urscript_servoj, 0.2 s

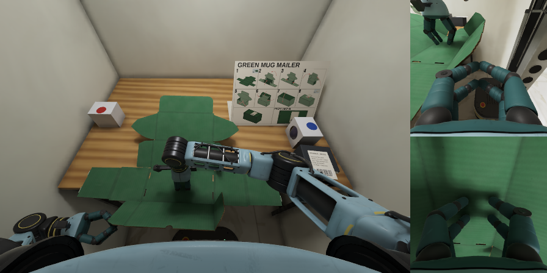R joints 49 2 -81 91 49 -96 81, 334 83 798, 0 0 -100, 100 4 0, 34, tips 19 -25 131, 19 25 131, -19 25 131, -19 -25 131. L joints -46 33 26 92 118 -102 -31, 170 303 810, 5 -98 -20, -100 -5 0, 0, tips 19 7 128, 19 -5 127, -19 -6 127, -19 7 127. Torso joints 695. Base. Head 0 54. Camera 121 1 1385, 58 0 -81, 0 -100 0
servoj([0.8491, 0.0359, -1.4182, 1.5921, 0.8467, -1.6712, 1.4140]) # right
rq_move(178) # right
set_thumb([0.019, -0.025, 0.131]) # right
set_index([0.019, 0.025, 0.131]) # right
set_middle([-0.019, 0.025, 0.131]) # right
set_ring([-0.019, -0.025, 0.131]) # right
servoj([-0.7991, 0.5758, 0.4581, 1.6038, 2.0519, -1.7864, -0.5470]) # left
rq_move(255) # left
set_thumb([0.019, 0.007, 0.128]) # left
set_index([0.019, -0.005, 0.127]) # left
set_middle([-0.019, -0.006, 0.127]) # left
set_ring([-0.019, 0.007, 0.127]) # left
set_torso([0.695])
set_base([0.000, 0.000, 0.0000])
set_head([-0.0006, 0.9478])

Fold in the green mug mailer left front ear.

servoj([0.8346, 0.0350, -1.4365, 1.5650, 0.8330, -1.6435, 1.4049]) # right
set_thumb([0.018, -0.028, 0.132]) # right
set_index([0.019, 0.022, 0.132]) # right
set_middle([-0.019, 0.026, 0.131]) # right
set_ring([-0.019, -0.023, 0.131]) # right
servoj([-0.6945, 0.6785, 0.3172, 1.5136, 2.1192, -1.8107, -0.5754]) # left
set_thumb([0.019, -0.018, 0.110]) # left
set_index([0.019, 0.029, 0.098]) # left
set_middle([-0.019, 0.028, 0.098]) # left
set_ring([-0.019, -0.027, 0.098]) # left
set_base([0.000, 0.000, -0.0001])
set_head([0.0018, 0.9466])
